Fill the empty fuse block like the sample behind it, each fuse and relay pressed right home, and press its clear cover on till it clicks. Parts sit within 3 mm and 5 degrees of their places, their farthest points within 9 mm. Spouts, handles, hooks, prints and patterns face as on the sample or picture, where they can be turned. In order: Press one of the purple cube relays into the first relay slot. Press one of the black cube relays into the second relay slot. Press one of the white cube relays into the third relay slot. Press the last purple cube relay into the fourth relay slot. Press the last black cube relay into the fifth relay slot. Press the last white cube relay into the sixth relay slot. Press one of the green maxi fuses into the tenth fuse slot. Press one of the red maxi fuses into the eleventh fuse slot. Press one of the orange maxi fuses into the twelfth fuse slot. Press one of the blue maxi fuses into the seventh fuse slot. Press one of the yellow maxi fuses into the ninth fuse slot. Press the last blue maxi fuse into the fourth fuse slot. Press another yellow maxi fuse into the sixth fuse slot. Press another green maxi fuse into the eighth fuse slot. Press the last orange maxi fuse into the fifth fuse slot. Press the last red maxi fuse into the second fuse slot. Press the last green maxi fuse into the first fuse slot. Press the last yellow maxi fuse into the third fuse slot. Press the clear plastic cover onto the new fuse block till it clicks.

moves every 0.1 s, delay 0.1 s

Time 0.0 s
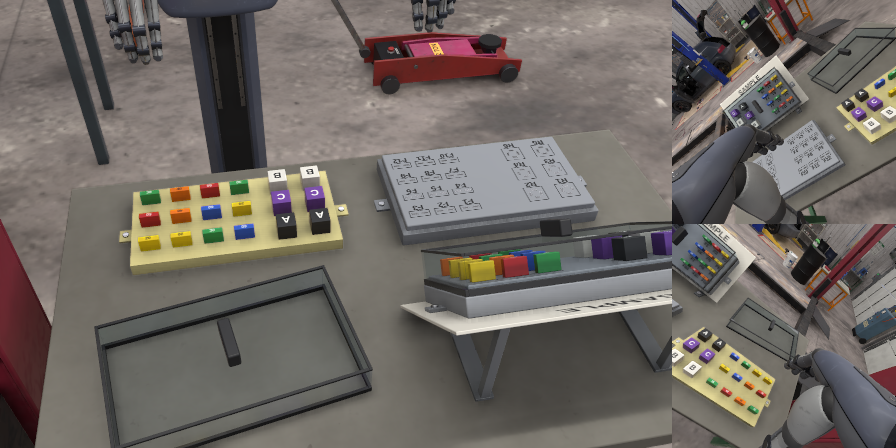C545 R435625475500600500519500402096t515488623i521606624m504606625r487607622l472604602e352601503 L533630505500600500481500598096t515512623i521394624m504394625r487393622l472396602e578621579

hold
Lm500502500
Li498500500m500519499r500511501l500502501
Li496500500m500544485r500542494l502524507
Li495500500m501554462r502563467l506554496
Lm502539457r503549448l507560468
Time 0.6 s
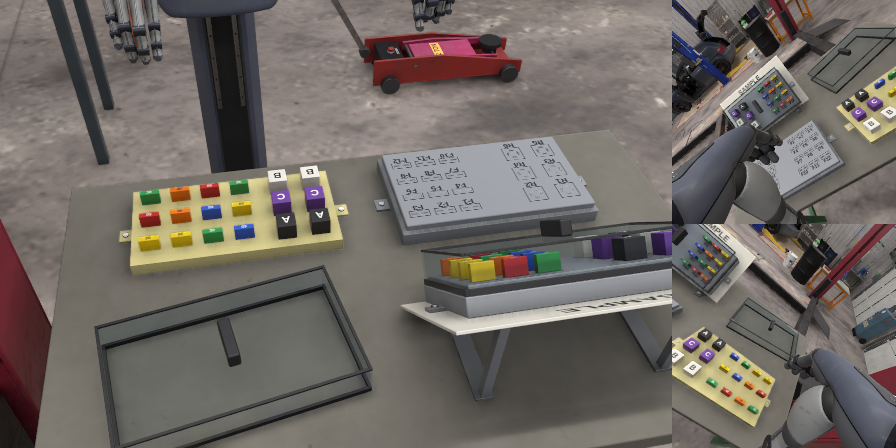C545 R435625475500600500519500402096t515488623i521606624m504606625r487607622l472604602e352601503 L533630505500600500481500598080t515512623i517394624m505441608r488440612l475426609e578621579

Li498500500m502516471r502521458l504536455
Lm501503488l501510466
Lm500501494l500500487
Lt500499500i500501500m500500495r500499495l501499494
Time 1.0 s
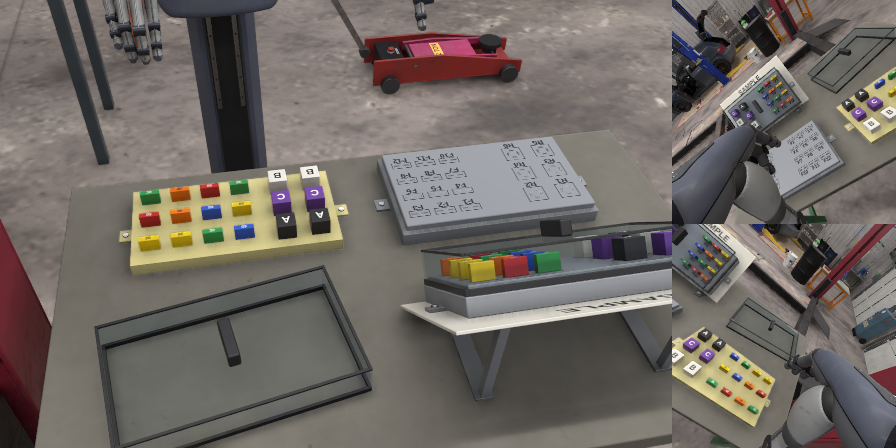C545 R435625475500600500519500402096t515488623i521606624m504606625r487607622l472604602e352601503 L533630505500600500481500598072t515512623i515395624m506456577r490461570l478462563e578621579

R501505502501499500500 L497503497t500491501i500509501r500499496
R504513504503499500500 L493507492t500486501i500512501m500500499
R507525508507497499500 L489512487t500485501i500515501
R510536512511495499500 L487514484t500487500i500514500
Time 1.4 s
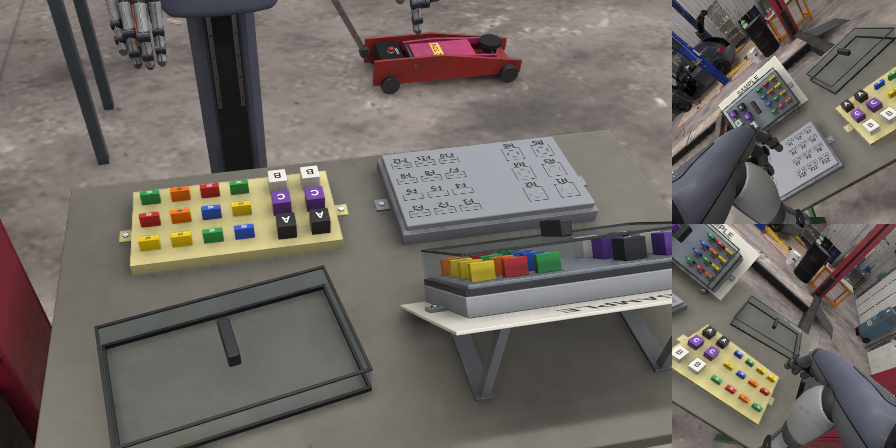C545 R437631477500600505522505402096t515488623i521606624m504606625r487607622l472604602e353603502 L530633502500600500481500598051t515499624i515408625m506456574r490460566l479461560e578622575

R512546518514494498500 L486515484t500487500i500513500
R513553524516493498500 L486515484499500500500t500487500i500512500
R512555530518493497500 L486515485t500488500i500512500
R512553533519494495500 L486515485499501500500t500490500i500505500
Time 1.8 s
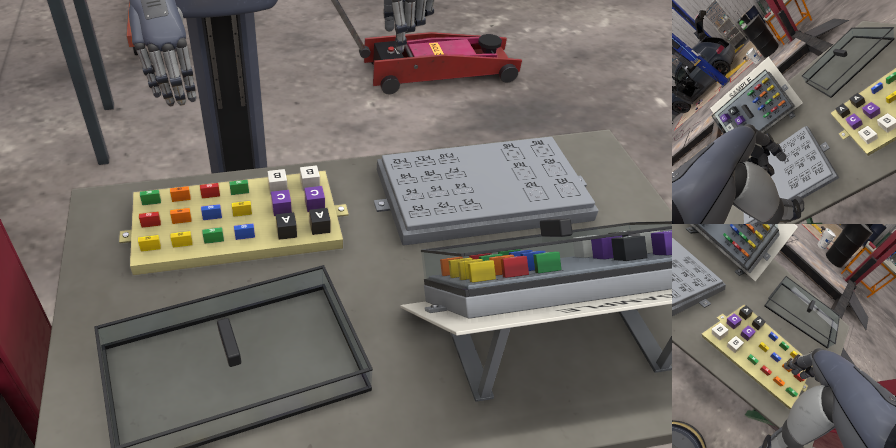C545 R442652488501596528532526409096t515488623i521606624m504606625r487607622l472604602e353615499 L525639495500600500480500598027t515483624i515425625m506456574r490460566l479461560e575625568

R511551537520495494500 L486515484t500498500i500505500
R509550540521495494500 L486514484t500498500
R507547543522497493500e492534505 L486515484t500497499i500504499
R506545545524499492500e490536508 L486515484499500500500t501486497i501514497m500500497r500500497l500500498
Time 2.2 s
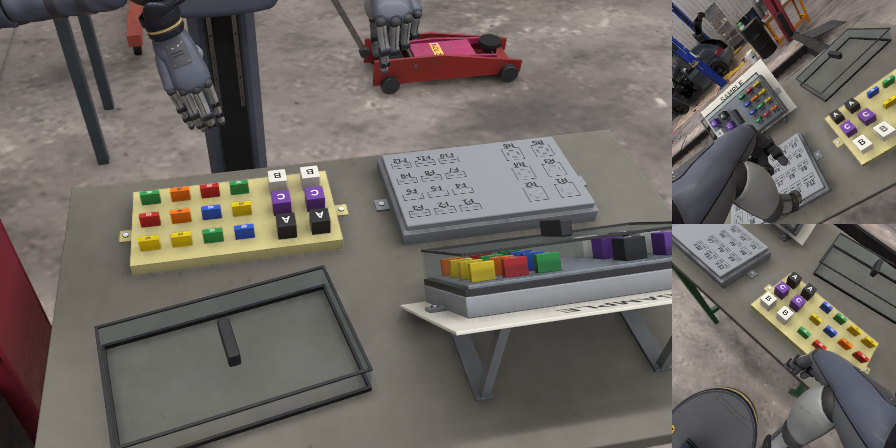C545 R446674506507582557541550423096t515488623i521606624m504606625r487607622l472604602e352630500 L519646488500600500481500598020t515478624i516430625m506456574r490460566l479461560e572627561

R505543546526502491500e490537511 L486514484t500496499i500504499m500500499r500500499l500500499
R503541545527505492500e487540515 L486515485t501491498i501509498m500500498r500500498l500500498
R500538539527508493500 L486514484499501500500t499507502i499492502m500500502r500500501l500500501
R497537534527511494500 L486515484
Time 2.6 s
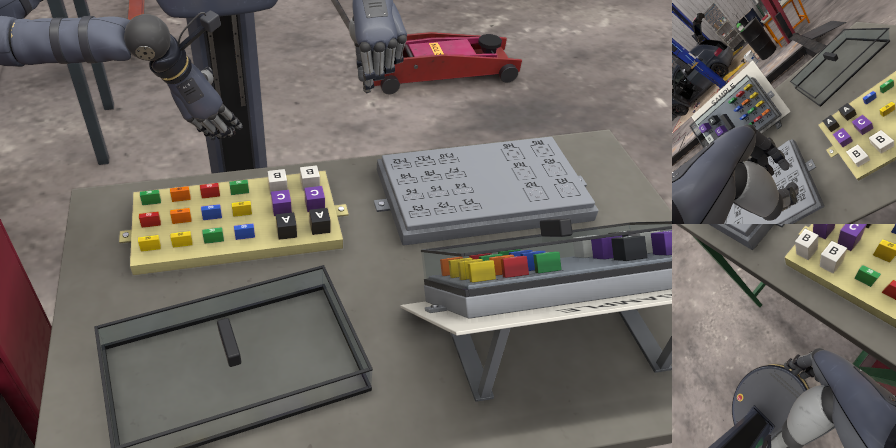C545 R448690526519552583544571445096t515488623i521606624m504606625r487607622l472604602e346647506 L513652481500600499482501598008t516470623i516437624m506457572r490460564l479461558e568630554

R495536527527514496500 L486515484
R492537522526516498500 L486515485
R488540518525517501500 L486515484499500500500
R485542515524517503500 L487514484
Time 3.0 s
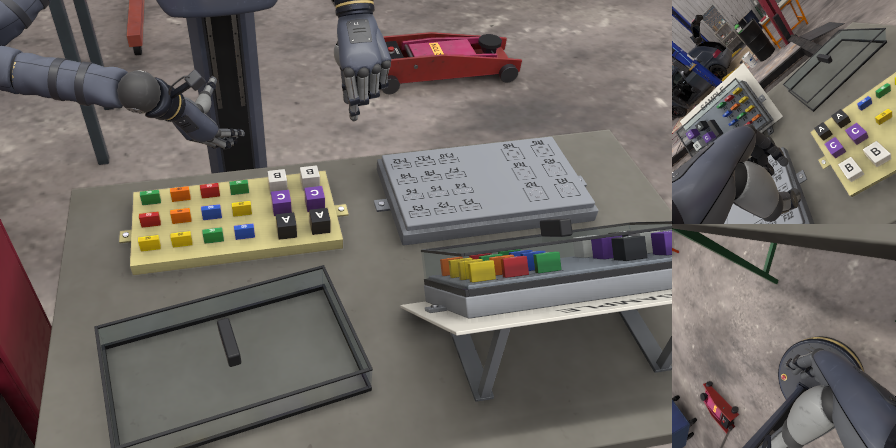C545 R445705537541517590536587467096t515488623i521606624m504606625r487607622l472604602e339660517 L507659474500600498482502598019t515477625i515430626m506457574r490460566l479461559e564634548

R481544513524517504500 L487515485
R477546514523517506500 L486515484499500500500
R474548516523518507500 L486514484e488504487
R471549519523518508500 L486514484499501499500
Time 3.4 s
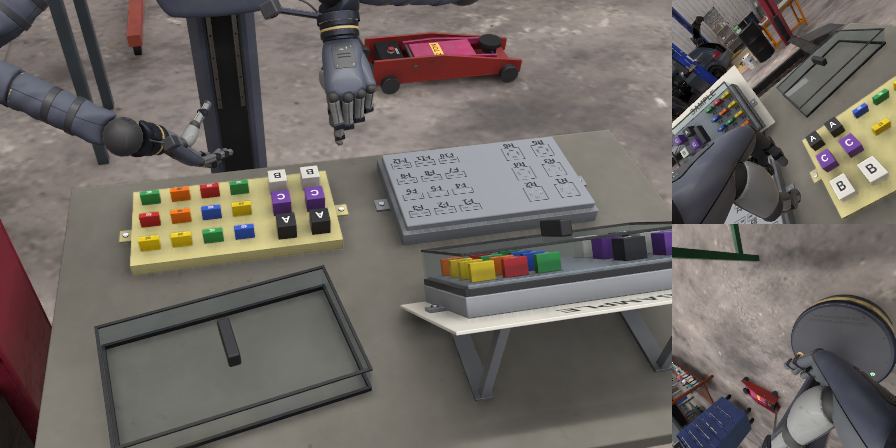C545 R437724542563491578523597493096t515488623i521606624m504606625r487607622l472604602e332667530 L501666467500600497482502598019t515477625i515430626m506457574r490460566l479461559e559636542

R468549523523517509500e490511526 L486514484
R465549527523517509500 L486515485
R463547531522516509500 L488514486
R462544536522516510500 L489512487
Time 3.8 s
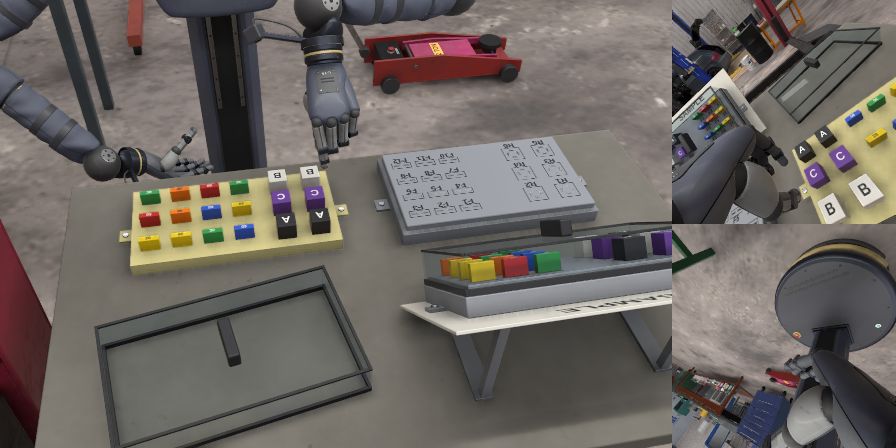C545 R423744553581477553512597522096t515488623i521606624m504606625r487607622l472604602e328673542 L495672460501600497483503599019t515477625i515430626m506457574r490460566l479461559e553639536

R462539539521515510500 L493508492
R462536543521515509500 L497503497
R466530543519513508500
R471523541516511507500
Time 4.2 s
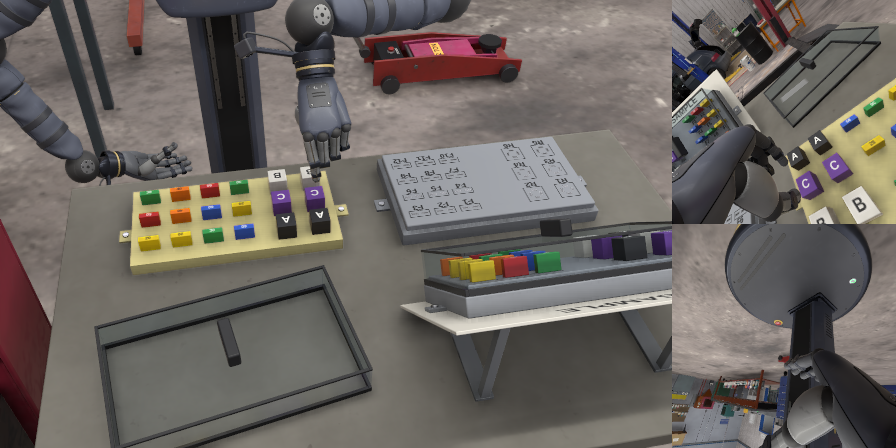C545 R407760569594477527507587549096t515488623i521606624m504606625r487607622l472604602e326677555 L493674458501600497483503598019t515477625i515430626m506457574r490460566l479461559e551640535

R478516532512509506500
R485510523508506504500
R492505512505503502500
hold
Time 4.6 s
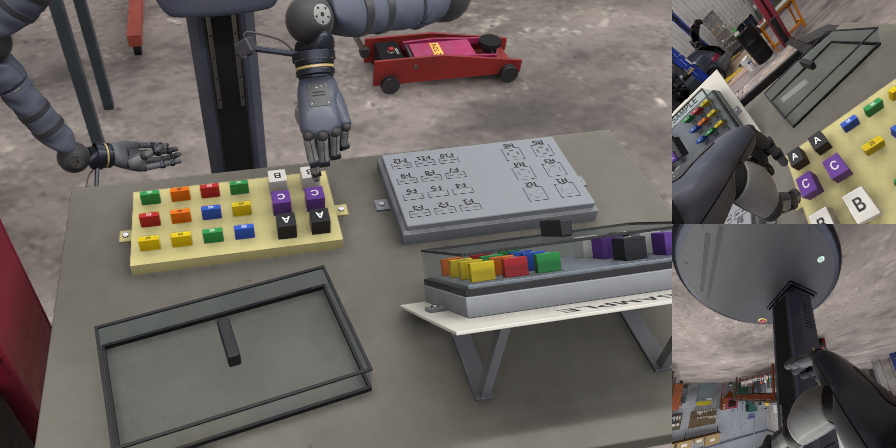C545 R400765579597480514508580560096t515488623i521606624m504606625r487607622l472604602e326678562 L493674458501600497483503598019t515477625i515430626m506457574r490460566l479461559e551640535

R500500500
hold
hold
L500505500
L501514500
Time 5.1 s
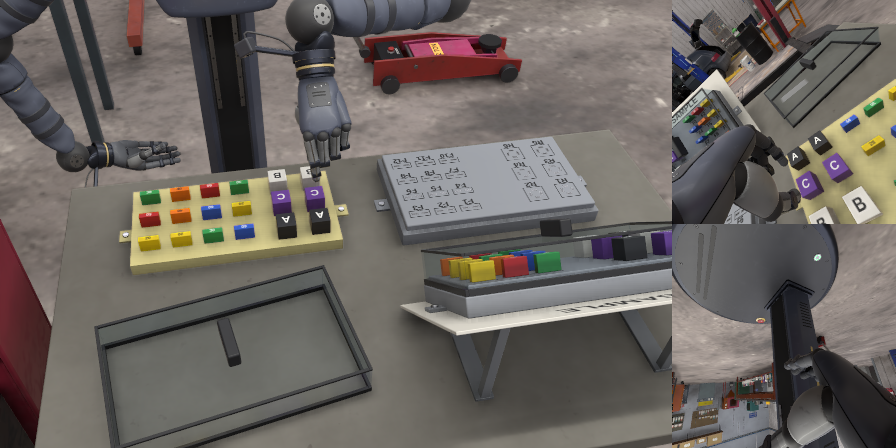C545 R400765579597480514508580560096t515488623i521606624m504606625r487607622l472604602e326678562 L493674458501600497483503598019t515477625i515430626m506457574r490460566l479461559e551640535

L501523500
L501528500
L500526501
L501519501
